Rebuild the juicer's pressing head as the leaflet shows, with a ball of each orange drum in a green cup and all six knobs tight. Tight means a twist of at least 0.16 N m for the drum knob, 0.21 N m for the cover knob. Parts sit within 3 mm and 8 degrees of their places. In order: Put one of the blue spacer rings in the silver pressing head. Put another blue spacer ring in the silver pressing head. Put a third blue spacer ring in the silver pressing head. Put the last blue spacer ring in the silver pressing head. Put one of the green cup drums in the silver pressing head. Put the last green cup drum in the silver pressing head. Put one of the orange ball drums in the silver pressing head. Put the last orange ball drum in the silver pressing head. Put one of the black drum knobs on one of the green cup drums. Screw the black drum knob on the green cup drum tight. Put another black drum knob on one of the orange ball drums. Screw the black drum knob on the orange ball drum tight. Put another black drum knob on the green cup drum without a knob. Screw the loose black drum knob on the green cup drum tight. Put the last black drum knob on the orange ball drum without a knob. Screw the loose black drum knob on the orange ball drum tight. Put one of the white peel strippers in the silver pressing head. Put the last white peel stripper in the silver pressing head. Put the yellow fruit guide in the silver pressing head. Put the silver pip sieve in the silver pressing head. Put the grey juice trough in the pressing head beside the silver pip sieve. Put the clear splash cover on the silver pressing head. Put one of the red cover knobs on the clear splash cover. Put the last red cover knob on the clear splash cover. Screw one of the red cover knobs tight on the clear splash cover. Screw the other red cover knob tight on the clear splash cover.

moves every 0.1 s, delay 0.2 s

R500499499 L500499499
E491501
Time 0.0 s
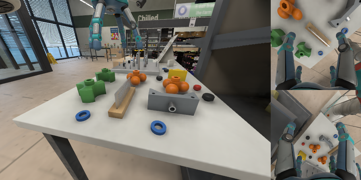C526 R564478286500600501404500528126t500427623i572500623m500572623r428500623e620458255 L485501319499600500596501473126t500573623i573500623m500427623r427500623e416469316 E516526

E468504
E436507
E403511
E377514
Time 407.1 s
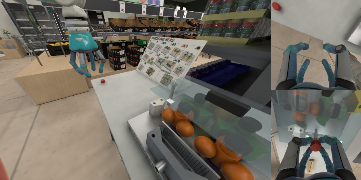C534 R576537262500600500600500494028t500480622i520500623m500521623r479500622e627491211 L456536333500600500598500520054t500533623i533500623m500466623r467500623e387468316 E530534

R504482496500495500500t500496500i505500500m500504500r496500500 L485524541501476500500t500498500i498500500m500503500r502500500
R512484491500490500500t500496500i505500500m500504500 L485523544501476500500t500494498i492500498m500508498r508500498
R519488485500485500500t500496501r497500501 L486524549501474499500t500501501i501500501m500499501r499500501
R522492482500484500500i503500501m500503501r498500501 L488523553501472499500i502500501
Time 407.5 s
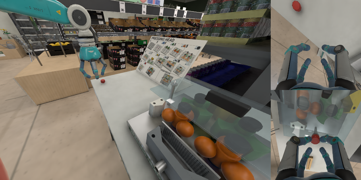C534 R577530261500600500600500499035t500476622i524500623m500524623r475500622e628487211 L450548352500600500584501554046t500530623i529500622m500471623r470500622e389475317 E530534

R523494481500484500500t500495501i505500501m500505501r495500501 L490523553500472500500t500503501
R528495477500480501500t500496500 L491522550500474500500m500498500
R534496472500476501500 L492520543501478500500
R534497470500475500500t500496500i504500500m500504500r496500500 L495515529501484500500
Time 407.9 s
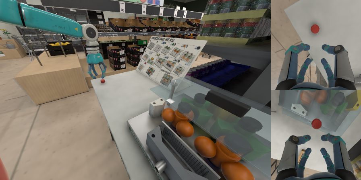C534 R587527253500600500597500523044t500471624i528500623m500529623r472500623e632482199 L445559375500600499556501583047t500531623i530500623m500470623r470500623e397484322 E530534

R529499473500478500500t500497500i504500500 L498510516501490500500
R520502481500484500500r497500500 L499504507501495500500
R512503489500490500500
R505502495500495500500 L500498500
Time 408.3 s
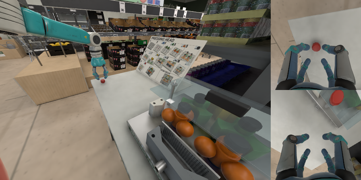C534 R601527242500600500584500554052t500467623i533500623m500533623r467500623e634474179 L442566386500600500537501593048t500531623i530500623m500469623r469500623e409490325 E530534

L500498500
hold
hold
hold
hold
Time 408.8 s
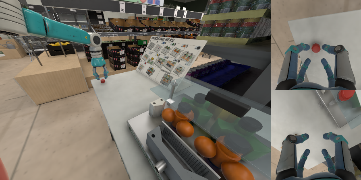C534 R603528240500600500581500559053t500467623i534500624m500533623r466500623e634472174 L442566386500600500537500593048t500531623i530500623m500469623r469500623e409491325 E530534

L500498500
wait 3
L500502500
L500507501
L499514500
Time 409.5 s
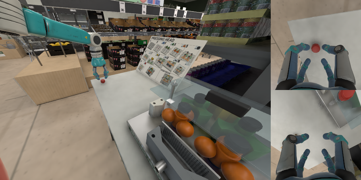C534 R603528240500600500581500559053t500467623i534500624m500533623r466500623e634472174 L443566386500600500537500593048t500531623i530500623m500469623r469500623e410491325 E530534

L499517500
L499515500
L500510499
L500504499
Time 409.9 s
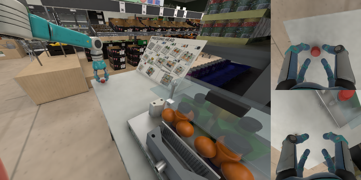C534 R603528240500600500581500559053t500467623i534500624m500533623r466500623e634472174 L442572387500600500537500593048t500531623i530500623m500469623r469500623e412494325 E530534

hold
hold
Lt500496500i496500500m500504500r504500500
Lt500488500i488500500m500512500r512500500
Lt500488500i488500500r512500500
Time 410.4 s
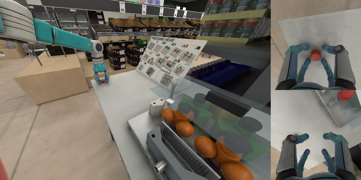C534 R603528240500600500581500559053t500467623i534500624m500533623r466500623e634472174 L443575387500600500537500593048t500531623i530500623m500469623r469500623e414496325 E530534

Lt500488500i488500500m500512500r513500500
Lt500497499i495500498m500505498r505500498
Lt500492495i487500493m500513493r513500493
Lt500485491i478500487m500522487r522500487
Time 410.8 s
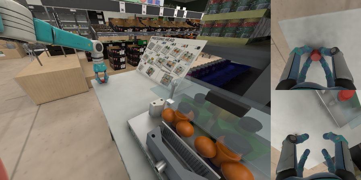C534 R603528240500600500581500559053t500467623i534500624m500533623r466500623e634472174 L443575387500600500537500593027t500520624i520500624m500479624r480500624e414496325 E530534

Lt500483490i475500485m500525485r524500485
L499497499i476500486m500524486r523500486
L499493499t500485492r523500487
L499488500r522500488
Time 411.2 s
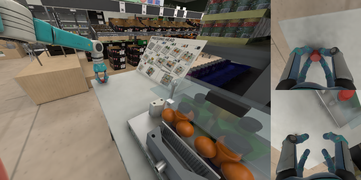C534 R603528240500600500581500559053t500467623i534500624m500533623r466500623e634472174 L443575387500600500537500593024t500518622i519500622m500480622r482500622e414496325 E530534

L500485500m500525486
L500485499
L500490499
hold
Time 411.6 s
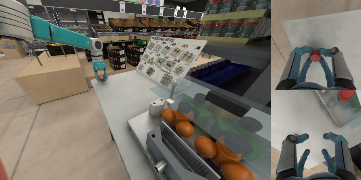C534 R603528240500600500581500559053t500467623i534500624m500533623r466500623e634472174 L442571387500600500537500593024t500517622i519500622m500480623r482500622e412494325 E530534

hold
L505494496500499500500
L510488491500497500500
L521484482500493500500
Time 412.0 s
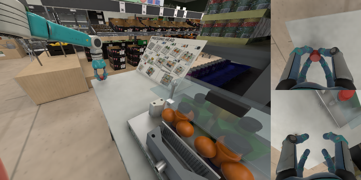C534 R603528240500600500581500559053t500467623i534500624m500533623r466500623e634472174 L442569387500600500537500593024t500517622i519500622m500480623r482500622e411492325 E530534

L532482473500490500500
L542479468500489500500
L547476467500487499500
L549474467499486499500
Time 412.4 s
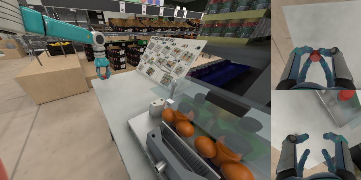C534 R603528240500600500581500559053t500467623i534500624m500533623r466500623e634472174 L451564380500600500528500596024t500517622i519500622m500480623r482500622e408490325 E530534

L550473468499487500500
L550472470499487500500t500486493i476499486m501525485r521499488
L550472470499487500500i476499486m501525485r521499488
L550472470499486500500i476499486m501525485r521499488
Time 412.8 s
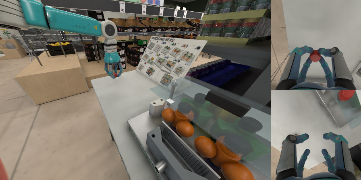C534 R603528240500600500581500559053t500467623i534500624m500533623r466500623e634472174 L472554366500600500509500600024t500517622i519500622m500480623r482500622e412487327 E530534

L550473469500486500500i476499486m501525486r521499489
L550475469500487500500i476498486m501525486r521498489
L551477468499487500500i476498486m501525486r521498489
L550479466499487500500i476498486m501525485r522498488
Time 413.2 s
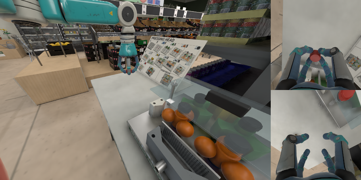C534 R603528240500600500581500559053t500467623i534500624m500533623r466500623e634472174 L494543354500600500489500599024t500517622i519500622m500480622r482500622e425485330 E530534

L550482464500486500500i476498486m501525485r522498488
L550486463500487499500i476498486m501525485r522498488
L548489463499487499500i476498486m501525485r522498488
L541493467499489500500i476498486m501525485r522498488
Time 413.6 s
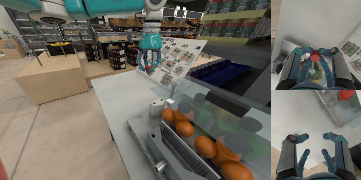C534 R603528240500600500581500559053t500467623i534500624m500533623r466500623e634472174 L516535340500600500470500595024t500517622i519500622m500480622r482500622e444484331 E530534

L533496473500491500500i476498486m501525485r522498488
L520501483500494500500i477498486m501525485r522498488
L509505492i477498486m501525485r522498488
L502504497500499499500i477498486m501525485r522498488
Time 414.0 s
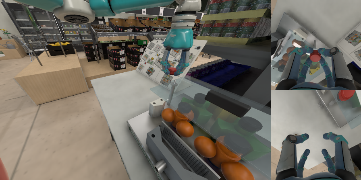C534 R603528240500600500581500559053t500467623i534500624m500533623r466500623e633472174 L534532326500600500455500589024t500517622i519500622m500480622r482500622e461483327 E530534

L500500499i477498487m501526485r522498488
Li477498487m501526485r522497488
Li477497487m501526485r522497488
L499499500t500487493i478497487m501525485r522497488
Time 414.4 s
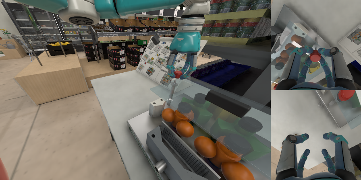C534 R603528240500600500581500559053t500467623i534500624m500533623r466500623e634472174 L536534324501600500452501588024t500517622i518500622m500480622r482500622e464484326 E530534

L499502500t500488494i479497488m501524486r521497489
L498505500i479497489m501523487r520497490
L499507500i480497489m501523487r519497490
L499507500t500489495i480497490m501523488r519497490
L499506499i481497490m501522488r519497490
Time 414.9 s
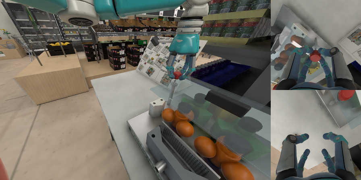C534 R603528240500600500581500559053t500467623i534500624m500533623r466500623e634472174 L536535324501600500453501588024t500517622i518500622m500480622r481500622e463485326 E530534

L499505499i481497490m501522488r519497490
Li481497490m501522488r519497491
Lt500489495i481497490m501522488r519497491
Li481497490m501522488r519497491
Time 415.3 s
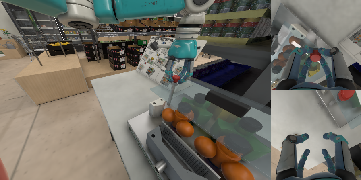C534 R603528240500600500581500559053t500467623i534500624m500533623r466500623e634472174 L536539324501600500453501588024t500517622i518500622m500480622r481500622e463487325 E530534

L500500500500500501500i481497490m501522488r519497490
Li481497490m501522488r519497490
Li481497490m501522488r518497490
L499500499500501500500t500490495i481497490m501522488r518496491
L499500500500505500500i482496490m501521488r517496491
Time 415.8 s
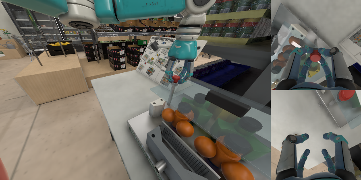C534 R603528240500600500581500559053t500467623i534500624m500533623r466500623e634472174 L536539324500600500453500588025t500518622i519500622m500480622r481500622e464487325 E530534

L500500500500512500500i482496491m501521489r517496492
L500500500501528500500i482496491m501521489r517496492
L499500499501543500500t500491496i482496491m501521489r517496492
L499500499500551500500i482496491m501521489r517496492
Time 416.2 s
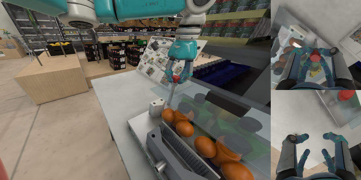C534 R603528240500600500581500559053t500467623i534500624m500533623r466500623e634472174 L536539324500600500460500592025t500517622i518500622m500480622r481500622e464486325 E530534

L499500499500553500500i483496491m501521489r517496492
L499500499501553500500i483496491m501521489r517496491
L499500499501553500500i483496491m501521489r517496491
L499500499500554500500i483496491m501520489r517496491
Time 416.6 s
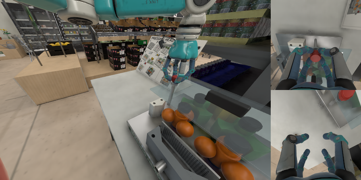C534 R603528240500600500581500559053t500467623i534500624m500533623r466500623e633472174 L536539324500600500527500596025t500518622i518500622m500480622r481500622e463484326 E530534

L498500500500554500500i483496491m501520489r517496491
L498500500501553500500i483496492m501520490r517496492
L498500500501553500500i484496492m501520490r518496492
L498500500501553500500i484496492m501521489r518496491
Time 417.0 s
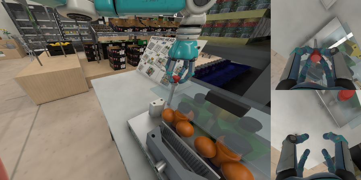C534 R603528240500600500581500559053t500467623i534500624m500533623r466500623e633472174 L536539324500600500587500549024t500518622i518500622m500480622r481500622e464482326 E530534

L498500500500553500500i484496492r518496492
L498500500500553500500i484496492r518496492
L498500500501553500500i484496492r518496491
L498500501501553500500i484496492r518496491
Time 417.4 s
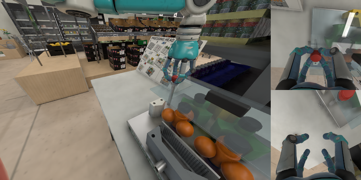C534 R603528240500600500581500559053t500467623i534500624m500533623r466500623e633472174 L536539324501600500597499475024t500518622i518500622m500480622r481500622e464480326 E530534

L498500501501554500500i484496492r518496491
L498500501501553500500i483496492r518496491
L498500501501553500500i484496492r518496491
L499500501501553500500i483496492r517496492
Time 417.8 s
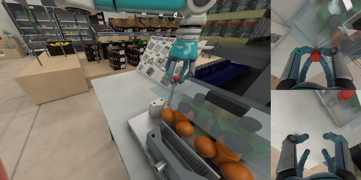C534 R603528240500600500581500559053t500467623i534500624m500533623r466500623e634472175 L536539324500600500551500414024t500518622i518500622m500480622r481500622e464479327 E530534

L499500501501553500500t500490495i483496492r517496492
L499500501501553500500i483496492r517496492
L499500501501554500500i483496492r517496492
L499500501501554500500i483496491r517496492
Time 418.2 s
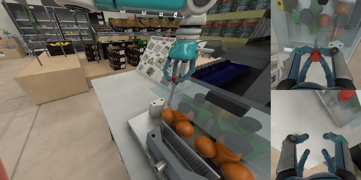C534 R603528240500600500581500559053t500467623i534500624m500533623r466500623e634472175 L536539324500600500477500403024t500518622i518500622m500480622r481500622e464478327 E530534

L500500501501550500500i483496491r517496492
L500500501500531500500i483496492m500520490r517496492
L500500501500512500500i483496492m500521489r517496492
Li483496491r517496491
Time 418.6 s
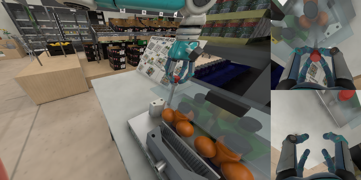C534 R603528240500600500581500559053t500467623i534500624m500533623r466500623e634472175 L536539324500600500416500446024t500518622i519500622m500480622r481500622e464476327 E530534

Li483496491r517496492
R500498500500499500500 Li483496491m500520489r517496492
R499496501500496500500 Li483496491r517496492
R496495503500491500500 Li483496491r517496492
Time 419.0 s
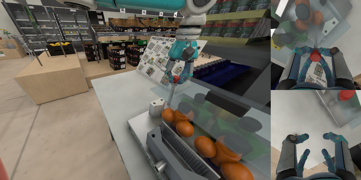C534 R603528240500600500581500559053t500467623i534500624m500533623r466500623e634472175 L536539324500600500411500455024t500518622i519500622m500480622r481500622e464476327 E530534

R490495508500483500500 Li483496491r517496492
R484496512500476500500t500501500i498500500m500498500r501500500 Li483496492m500520490r517496492
R480497516500470500500t500505498i493500498m500493498r507500498 Li483496492r517496492
R477498518500465500500t500501500i499500500m500499500r501500500 Li483496491r517496492
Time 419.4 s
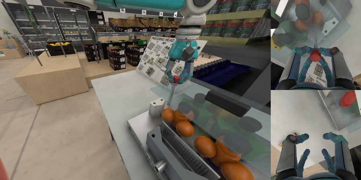C534 R601527242500600500571500570053t500467623i534500624m500533623r466500623e634473177 L536539324500600500411500455024t500518622i519500622m500480622r481500622e464476327 E530534

R476498520500463500500i501500500 Li483496491r517496492
R478497521500463500500t500502501i499500501m500499501r501500501e497506535 Li483496491r517496492
R479496521501465500500t500503499i495500499m500495499r505500499 Li483496491r517496492
R480496520501466500500t500503500i497500500m500498500r503500500 Li483496491r517496492
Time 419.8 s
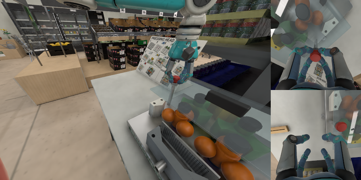C534 R592527249500600500530500595049t500468623i531500623m500531623r469500623e634479191 L536539324500600500411500455024t500518622i519500622m500480622r481500622e464476327 E530534

R479499518500466500500t500505499i493500498m500493498r507500498 Li483496492r517496492
R478502515500467500500t500499500i500500501m500501500r499500500 Li483496492r517496492
R480506511500470501500t500499500i501500500 Li483496491r517496492
R484509508500475501500m500503501r497500501 Li483496491r517496492
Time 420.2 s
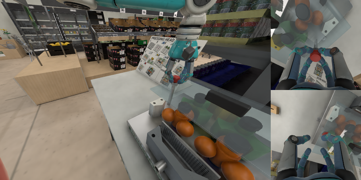C534 R583526258501600500479500598042t500472623i527500623m500527623r473500623e631481205 L536539324500600500411500455024t500518622i519500622m500480622r481500622e464476327 E530534

R491513504500484500500r499500501 Li483496491r517496492
R496516501501492500500i501500500 Li483496491r517496492
R499516500500497500500 Li483496492r516496492
R500513500500499500500 Li483496491r516496492
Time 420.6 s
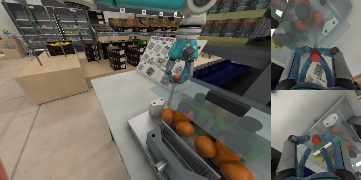C534 R576530261500600500445500584044t500471623i528500623m500528623r471500623e628484212 L536539324500600500411500455024t500518622i519500622m500480622r481500622e464476327 E530534

R500507500 Li483496491r517496492
Li483496492r516496493
Li483496492r516496493
Li483496492r517496493
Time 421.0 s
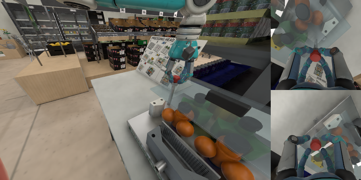C534 R576537262500600500443500582044t500471623i528500623m500529623r471500623e627488212 L536539324500600500411500455024t500518622i519500622m500480622r481500622e464476327 E530534

Rt500503500i497500500m500496500r505500500 Lt500492496i487497494m500516492r513497494
Rt500511500i489500500m500488500r512500500 L500499501t500497499i495499498m500506498r504499498
R500499500500504500500t500511500i489500500m500488500r512500500 L500498501500497500500t500501500i501500500m500499500r499500500
R500499500500521500500t500511500i488500500m500489500 L500498501500478500500t500502500i502500500m500498500r498500500
R500498500500539500500t500504500i495500500r506500499 L500498500500456500500t500503500i503500500m500497500r497500500
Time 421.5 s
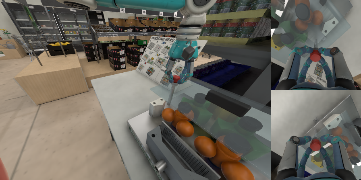C534 R576537262500600500443500582032t500478623i523500623m500523624r478500624e627488212 L536539324500600500411500455026t500519622i520500622m500480622r481500622e464476327 E530534

R499498499500547500500t500502498i497500498m500495497r505500497 L500498500500446500500t500503500m500497500r497500500
R499499499500548499500t500507496i490500494m500488493r512500494 L500498499499444500500m500499500
R499499499500549499500t500512494i483500491m500482490r519500490 L499498499499443500500t500502500i502500500m500498500r497500500
R499498499500549500500t500513494i483500491m500481490r519500490 L499498499500443500500t500502500e497505500
